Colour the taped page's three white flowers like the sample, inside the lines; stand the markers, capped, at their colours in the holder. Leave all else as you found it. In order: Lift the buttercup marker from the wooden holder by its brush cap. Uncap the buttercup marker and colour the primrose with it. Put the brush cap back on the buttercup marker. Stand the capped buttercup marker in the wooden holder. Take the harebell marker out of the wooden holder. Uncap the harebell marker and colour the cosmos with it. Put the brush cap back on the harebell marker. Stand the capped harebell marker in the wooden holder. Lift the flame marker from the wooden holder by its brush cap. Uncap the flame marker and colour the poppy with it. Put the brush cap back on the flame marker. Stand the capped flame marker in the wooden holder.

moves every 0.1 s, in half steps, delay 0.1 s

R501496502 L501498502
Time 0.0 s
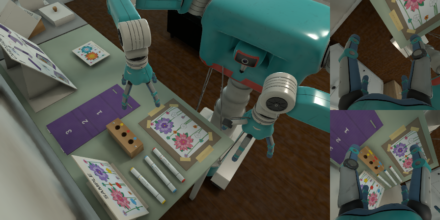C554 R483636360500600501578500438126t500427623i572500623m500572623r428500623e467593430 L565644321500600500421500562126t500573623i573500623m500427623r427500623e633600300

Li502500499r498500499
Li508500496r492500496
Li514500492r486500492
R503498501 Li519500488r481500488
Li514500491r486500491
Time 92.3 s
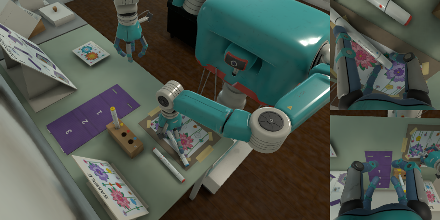C554 R474628399499600500498500400043t500472623i528500623m500528623r472500623e460585469 L510684349505600493410501456032t500522623i592500612m500477623r407500611e569621317

Lt500499500m500501500
Lt500496500m500505500
hold
Lt500496500m500505500
Lt500496500m500505500
Lt500496500m500505500
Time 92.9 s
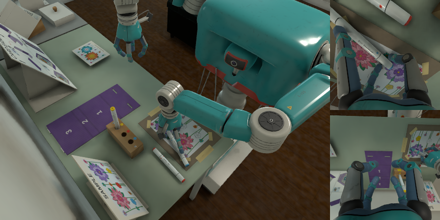C554 R474628399499600500498500400043t500472623i528500623m500528623r472500623e460585469 L510684349505600493410501456021t500517623i592500612m500483623r407500611e569621317

Lt500496500m500505500
Lt500496500m500505500
Lt500496500m500505500
Lt500495500m500506499
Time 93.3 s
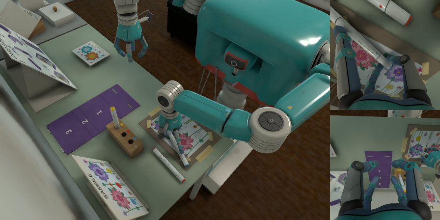C554 R474628399499600500498500400043t500472623i528500623m500528623r472500623e460585469 L510684349505600493410501456014t500514623i592500612m500486624r407500611e569621317

Lt500493497i504500497m500512494r497500498
Lt500483490i501500499m500526484r499500500
Lt500476483i498500502m500535472r503500502
L501488502t500476483i495500504m500535472r506500505
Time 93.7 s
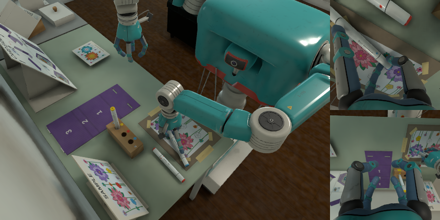C554 R474628399499600500498500400043t500472623i528500623m500528623r472500623e460585469 L510684349505600493410501456010t500511623i593500611m500488624r406500611e569621317

L500474500i495500504r506500505
L505452496501506502500i495500504r504500503
L511432494504516505500i495500504
L517436488507530510500
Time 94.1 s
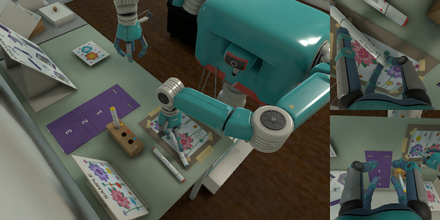C554 R474628399499600500498500400043t500472623i528500623m500528623r472500623e460585469 L510677348504600493409501459009t500511623i588500615m500488624r413500616e570616314

L522458482509542514500
L527474479511546515500
L527476479512548517500
L527476481508550518500
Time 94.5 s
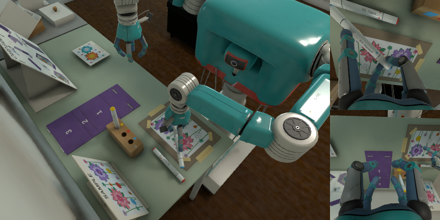C554 R474628399499600500498500400043t500472623i528500623m500528623r472500623e460585469 L515669345492600501401492489009t500511623i585500618m500488624r414500617e581614303

L527476481506548519500
L527476481504548520500
L527476479505548522500
L527476479504548524500
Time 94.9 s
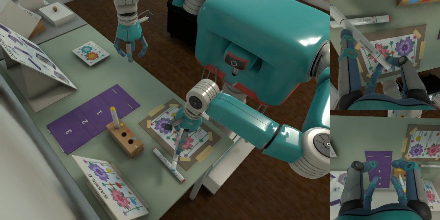C554 R474628399499600500498500400043t500472623i528500623m500528623r472500623e460585469 L520664340479597510406477524009t500511623i585500618m500488624r414500617e593614295

L527476481502546525500
L525476481500546525500
L525476479498546526500
R506494494499500498500 L527476479497544528500
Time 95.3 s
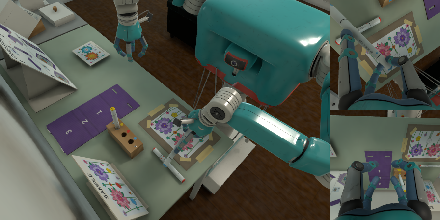C554 R474628399499600500498500400043t500472623i528500623m500528623r472500623e460585469 L525659336467592521426461554009t500511623i585500618m500488624r414500617e607616289

R515488482497498497500 L527476479495544529500
R532476462493496492500 L527478479493542530500
R548466440489494487500 L527478481491542532500
R559458424486494483500 L527478481492542534500
